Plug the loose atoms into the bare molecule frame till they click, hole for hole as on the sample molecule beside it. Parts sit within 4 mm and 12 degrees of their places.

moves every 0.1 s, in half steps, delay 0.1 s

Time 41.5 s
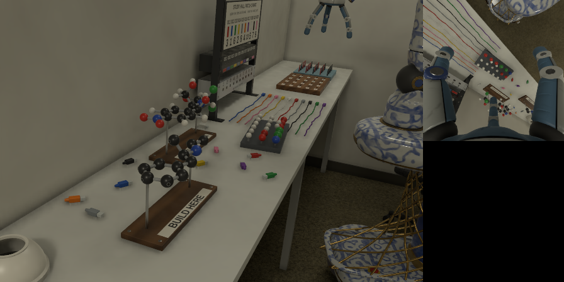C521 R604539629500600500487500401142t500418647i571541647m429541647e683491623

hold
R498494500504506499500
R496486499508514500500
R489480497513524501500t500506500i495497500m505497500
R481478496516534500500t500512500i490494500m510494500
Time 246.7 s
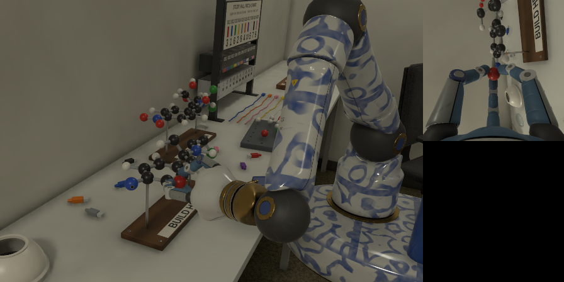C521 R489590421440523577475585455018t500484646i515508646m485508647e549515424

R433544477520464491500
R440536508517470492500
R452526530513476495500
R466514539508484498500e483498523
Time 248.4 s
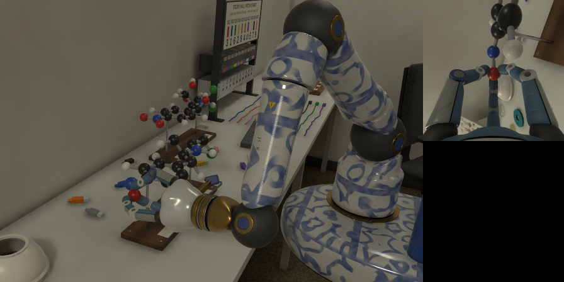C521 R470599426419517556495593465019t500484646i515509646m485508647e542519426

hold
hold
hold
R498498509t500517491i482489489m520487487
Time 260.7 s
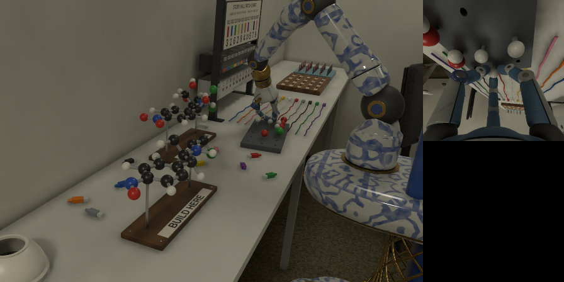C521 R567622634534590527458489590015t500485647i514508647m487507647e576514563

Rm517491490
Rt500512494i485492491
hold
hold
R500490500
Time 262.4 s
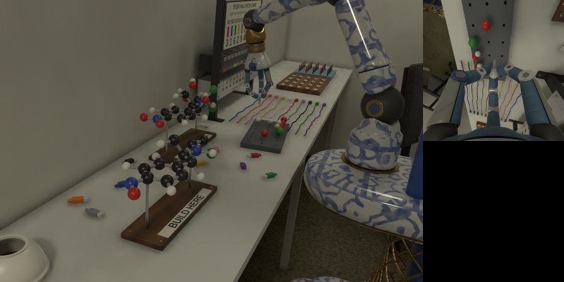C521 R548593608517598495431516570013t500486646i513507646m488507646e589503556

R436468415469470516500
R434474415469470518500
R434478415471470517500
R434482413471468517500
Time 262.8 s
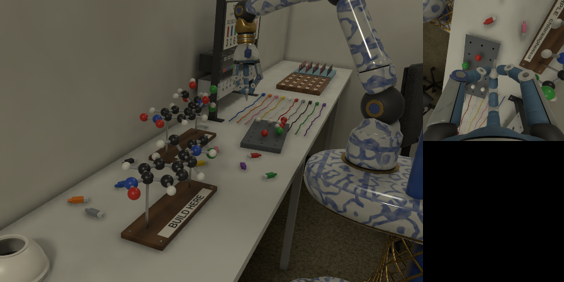C521 R534586589509597476415520548013t500486646i513507646m488507646e588503555

R434484413471468517500
R436488415472470519500
R436492415472470519500
R436496413472470519500
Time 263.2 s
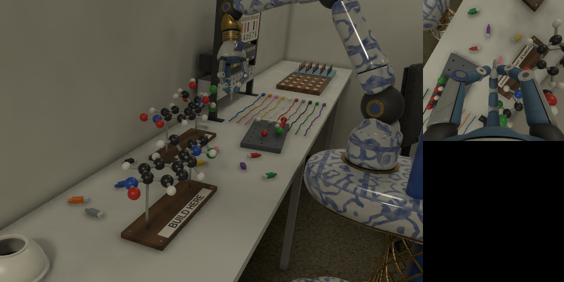C521 R519582569505591459404515522013t500486646i513507646m488507646e584505556

R434500413470470522500
R436502415470470522500
R436504415470472522500
R436508413470474522500
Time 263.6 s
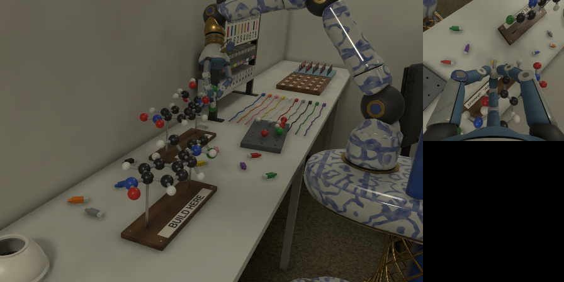C521 R505581550504581441400503497013t500486646i513507646m488507646e576511558

R438512412470474522500
R439516410470474522500
R441518409468476522500
R443520409468478522500
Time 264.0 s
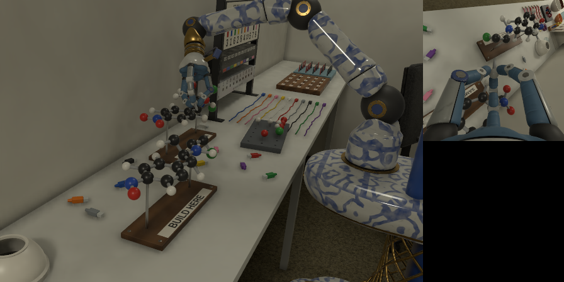C521 R492582530506567426404484477013t500486646i513507646m488507646e564522560

R447522408468480520500
R453524408466482521500
R461526415467484518500
R472522425473488515500
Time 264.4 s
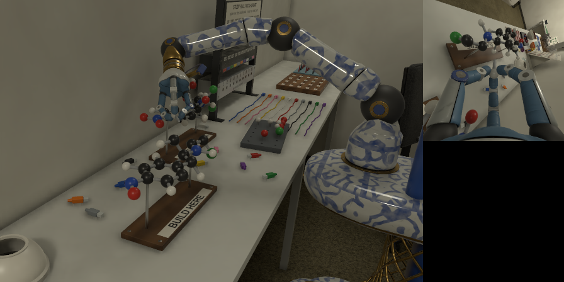C521 R480586510511549413413463468013t500486646i513507646m488507646e552538558

R482518434477492514500
R496512448482496511500
R503508462487496507500
R504502481493498504500
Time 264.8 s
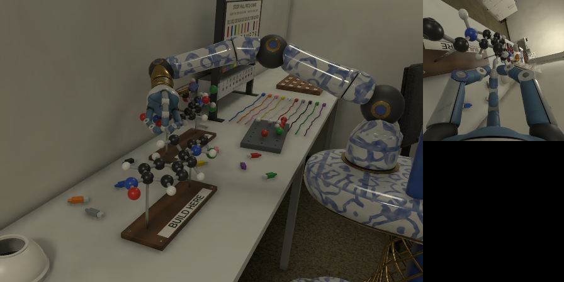C521 R476589495514534407419449470013t500486646i513507646m488507646e546549555

R502500493
hold
R500500500
hold
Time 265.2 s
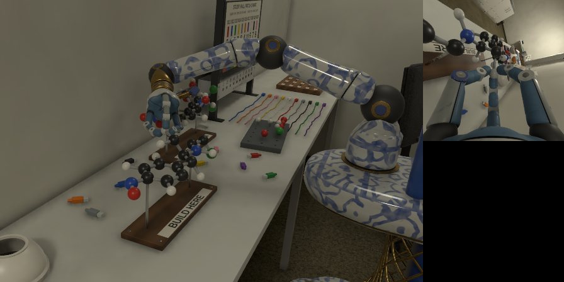C521 R477590493514531406421447470013t500486646i513507646m488507646e546549555

hold
R504502493495502497500
R507504486490504494500
R505502488
R502500493498502499500
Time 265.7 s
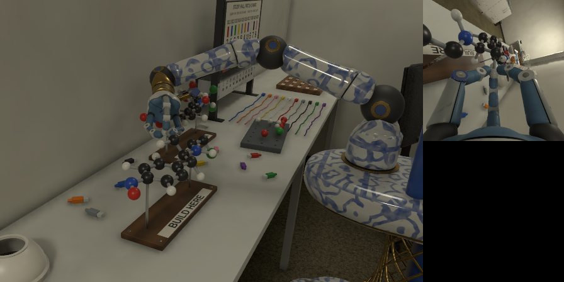C521 R477590491513527405419448473013t500486646i513507646m488507646e546549556

R503500495
R505500495
R504500493
R503500495
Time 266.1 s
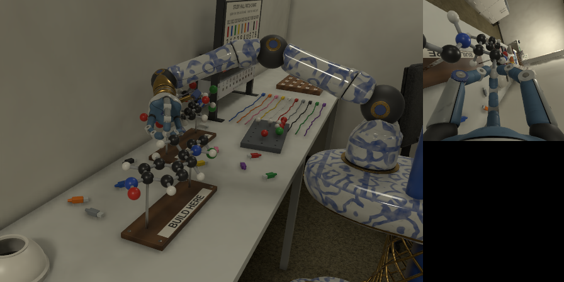C521 R478590489513526404418448475013t500486646i513507646m488507646e546549556

R501500498
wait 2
Rt500506498i492496496m509496496
Rt500501500i499500500m501500500
Rt500499500i501500500m499500500
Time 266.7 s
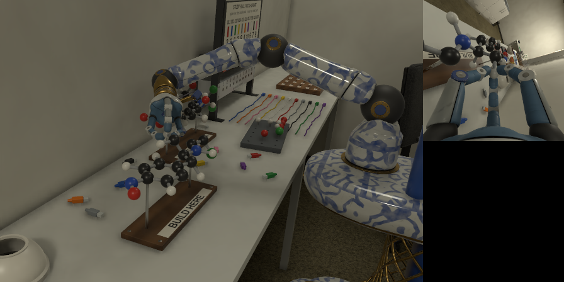C521 R478590489513526404418448475013t500486646i513507646m488507646e546548556

Rt500498500i501501500m499500500
Rt500498499i501501499m498501499
Rt500497499i502501499m498501499
Rt500496500i504502500m495503500
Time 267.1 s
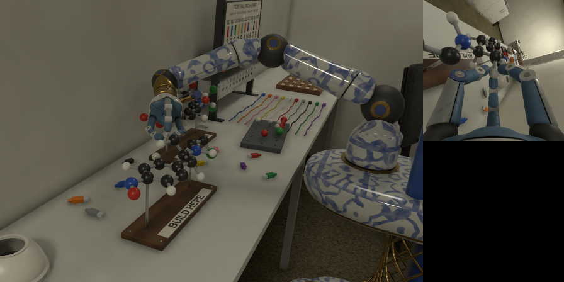C521 R478590489513526404418448475018t500484646i515509646m486508647e546548556

Rt500496500m496502500
Rt500497501i502501501
hold
hold
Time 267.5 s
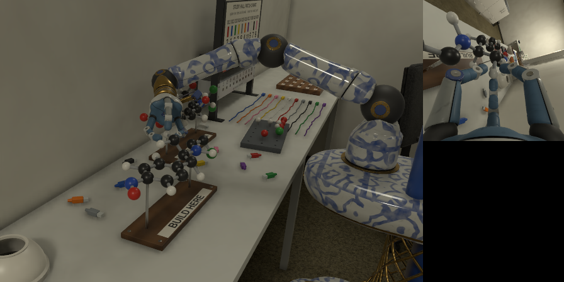C521 R478590489513526404418448475027t500479647i519510647m481510646e546548556

hold
R500496510
R498492519
R498492525502502501500
R500490525506506501500
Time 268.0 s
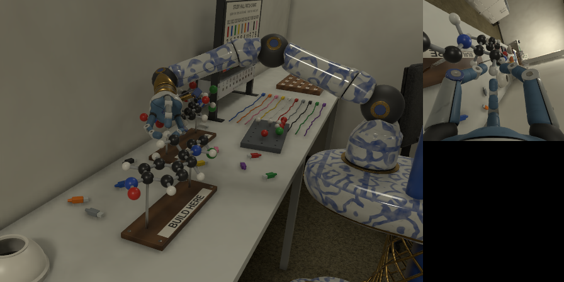C521 R478589491512527404419448475027t500479647i519510647m481510646e547548557

R503484520514512499500
R508480517520518499500
R511478510524522498500
R512478505526524498500
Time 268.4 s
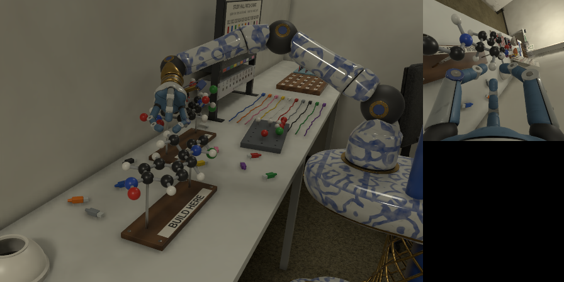C521 R479586496502538407416451478027t500479647i519510647m481510646e552539559

R512480499528526497500
R512482497529526499500
R511482495529526499500
R511486493528526497500
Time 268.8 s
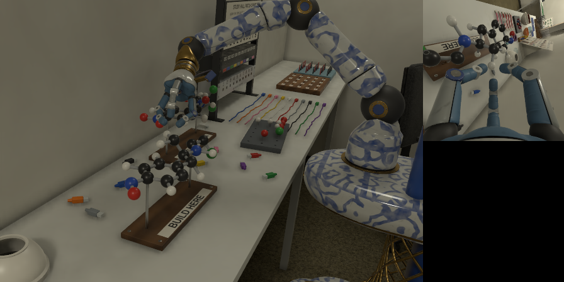C521 R481583496485556419411456485027t500479647i519510647m481510646e563520555

R510488489528526497500
R509490487527524500500
R507492486529524499500
R507494486529526499500
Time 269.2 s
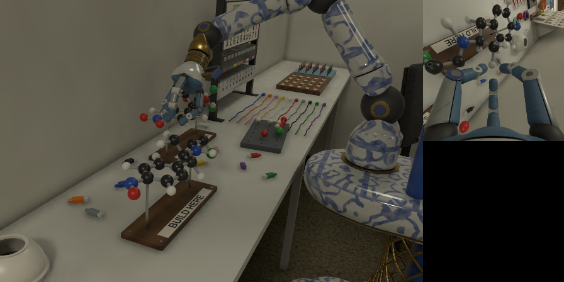C521 R483582494472572436409459494027t500479647i519510647m481510646e573508545

R506498484529526499500
R506500484527526502500
R504502483527524502500
R502502483525522502500
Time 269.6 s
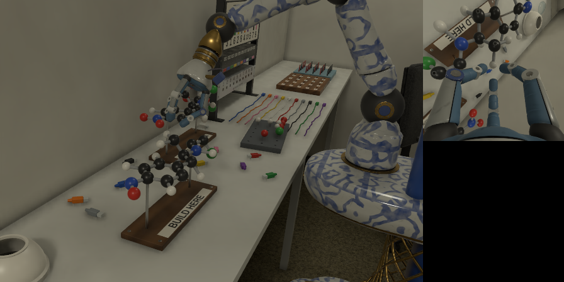C521 R483582492461582459409459504027t500479647i519510647m481510646e581501532

R499506486521520501500
R498508490517514502500
R499506494509508502500
hold
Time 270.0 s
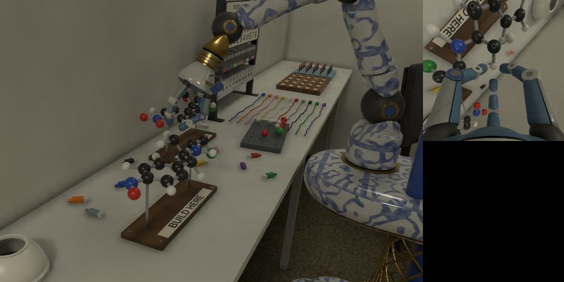C521 R483583489456586476410457509027t500479647i519510647m481510646e583499523

hold
R496506499
R491514498
R489520498
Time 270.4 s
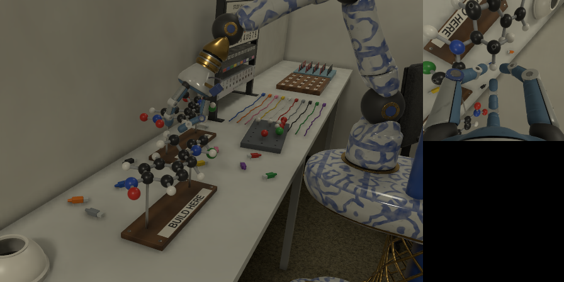C521 R482584489455586477411456510027t500479647i519510647m481510646e583499522

R491522496
R491518496
R493514496
R495510497
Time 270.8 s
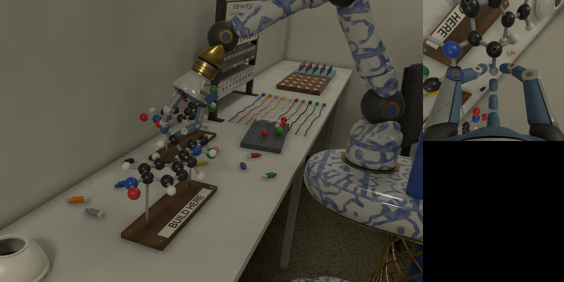C521 R480589489455586477410457510027t500479647i519510647m481510646e580501522

hold
R500502500
Rt500503500i497499500m502499500
Rt500506500i495498500m504498500
Ri495498500
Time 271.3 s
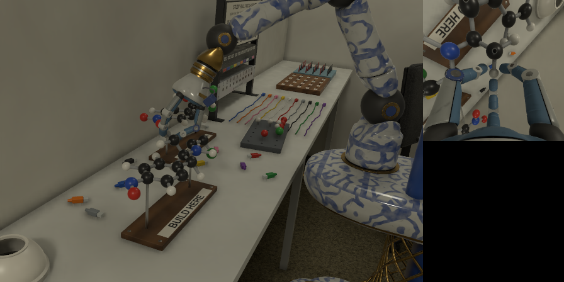C521 R480590488455586477410457510026t500479647i518510647m482510646e579502522

Rt500506500i495497500m504498500
Rt500506500i495497500m504498500
Rt500501499i499499499m504498500
Rt500504498i495497497m503498498
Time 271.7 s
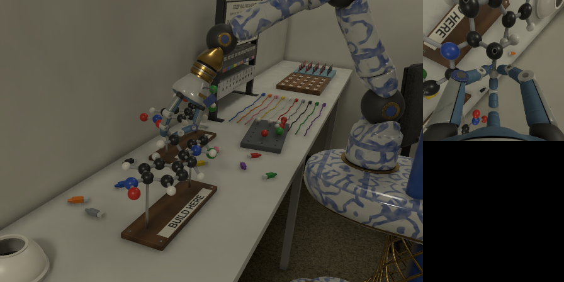C521 R480590488455586477410457510016t500486647i514508648m485508647e579502522

Rt500508495i489493493m509494494
Rt500513494i484491491m513492492
Rt500510495i488492493m511494494
Ri488493494
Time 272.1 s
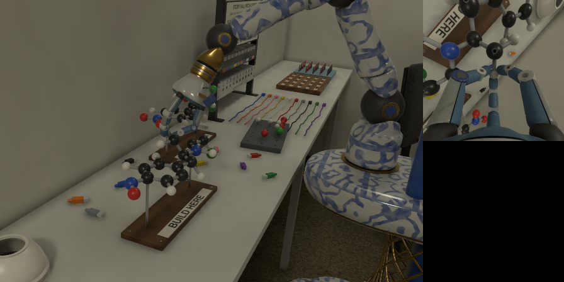C521 R480590488455586477410457510013t500486646i513508646m487507646e579502522

hold
hold
R495500512
R489500523501500498500
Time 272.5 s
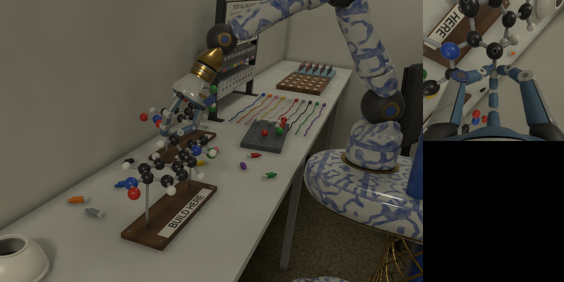C521 R480590488455586477410457510013t500487646i513508647m487507646e579502522

R489502538503500495500
R492504551502500493500
R505508571505498488500
R518514582507498486500
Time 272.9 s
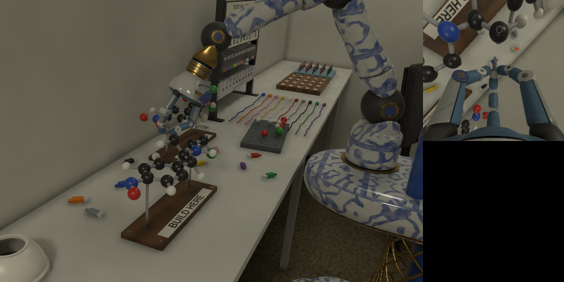C521 R478590496458588478409459509013t500487646i513508647m487507646e577503525

R532520581508500484500
R544522572510500481500
R551520549510500483500i487491492m511494494
R552518529509502486500t500511495i486490492m513493493
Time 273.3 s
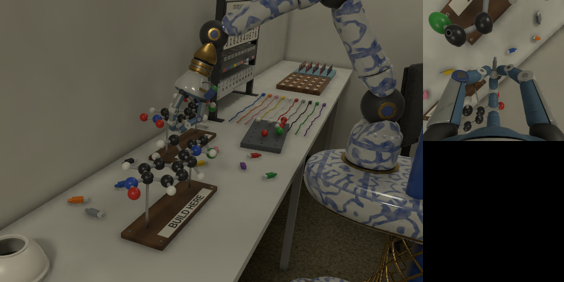C521 R485594513470594483405470506013t500487646i513508647m487507646e577503529

R545514506506502490500t500512494i484490490m515493492
R533508490504500493500t500509496i488492494m511495495
R516502490
hold
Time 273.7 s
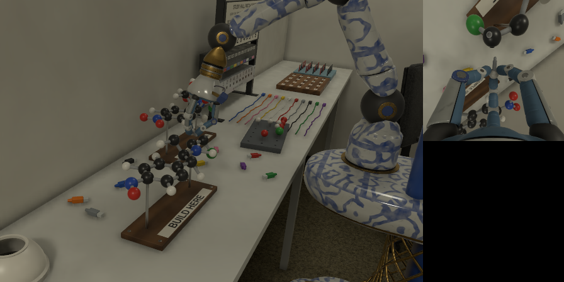C521 R495598516477596488403477505013t500487646i513508646m487507646e581500528

R500500500i488492493
hold
hold
R502500493502494501500
R505500488502488501500
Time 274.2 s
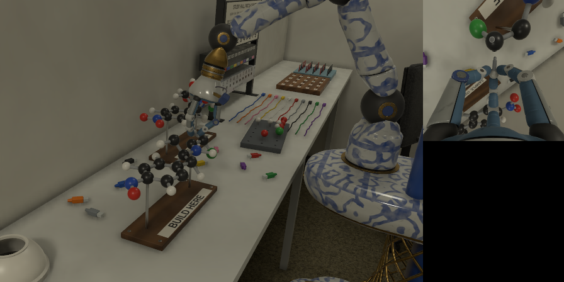C521 R495598516477597488403478505013t500487647i513508647m487507646e581500528

R506498490
R502498493
R502500493
R504500493
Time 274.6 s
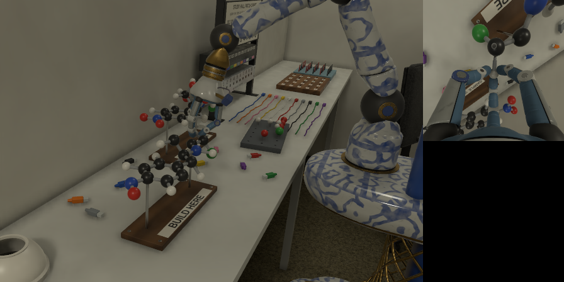C521 R496598514477597488403477500013t500487647i513508647m487507646e582500528

R505500495
R503500495
hold
hold
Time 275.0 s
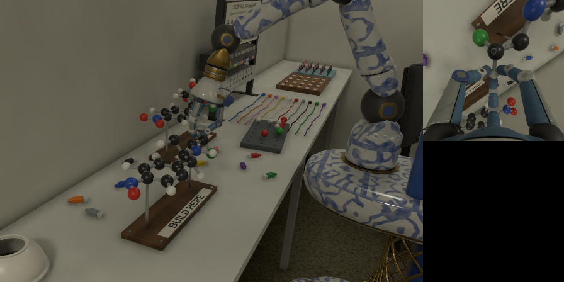C521 R497598512477597488403477500013t500487647i513508647m487507646e582500527

hold
R506498490t500516491i480487486m519490488
R510498481t500525484i470481475m529484477
R511498477t500529480i466478468m535480469
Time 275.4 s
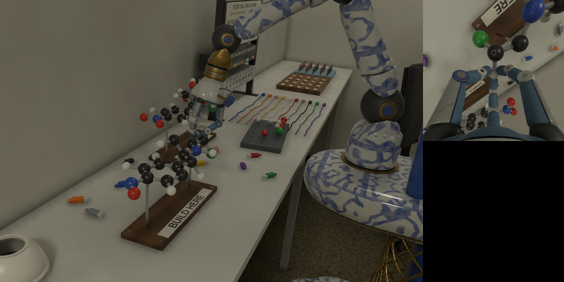C521 R497598512477597488403477500012t500488646i511508646m486508646e582500527

R513498476500498500500t500530478i464476464m540478462
R511498479t500531476i464476460m546475453
Rm549474447
Rt500528476i466477459m548474452
